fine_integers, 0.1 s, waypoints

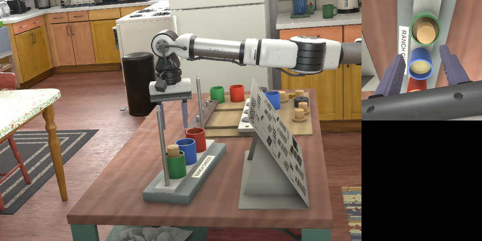R 859 277 1049, 0 0 -100, 98 19 0, 50. Base. Camera 530 1575 1501, 22 -92 -31, -98 -20 -10
85854,27712,104908,19990,24228,32,5045,0,0,0

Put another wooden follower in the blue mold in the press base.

84647,25918,108365,19984,24263,52,5045,-35,8,1
